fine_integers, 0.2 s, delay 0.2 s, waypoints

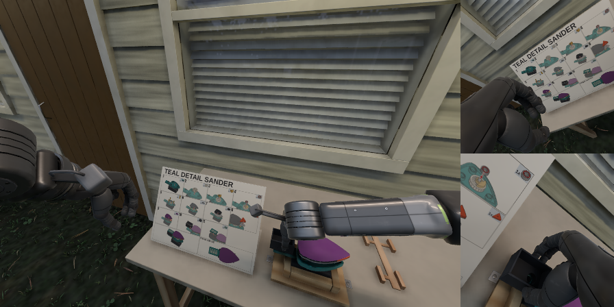R 466 -172 129, 1 0 -100, 94 -35 1, 41, tips 16 19 124, 24 75 125, 7 75 125, -10 43 55, -22 42 51. L 372 222 323, 0 0 -100, -98 18 0, 19, tips 15 -30 124, 24 -63 125, 7 -64 125, -10 -41 66, -21 -39 60. Base. Camera 105 0 612, 88 -1 -47, -1 -100 0
46568,-17187,12873,25752,17966,149,4078,1559,1918,12419,2431,7489,12506,689,7503,12526,-997,4281,5546,-2203,4218,5090,37164,22203,32331,-20129,24071,-11,1892,1518,-2962,12432,2385,-6321,12487,660,-6386,12476,-1020,-4068,6632,-2140,-3924,5961,0,0,0

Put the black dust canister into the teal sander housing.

46741,-17325,11461,25868,18045,218,2611,1843,5311,11323,2247,5774,12109,596,5758,11914,-1013,4264,5561,-2166,4218,5091,37175,22175,32331,-20124,24064,-6,1866,1520,-3004,12435,2368,-6381,12553,662,-6391,12473,-1026,-4088,6629,-2076,-3875,5927,32,-10,1
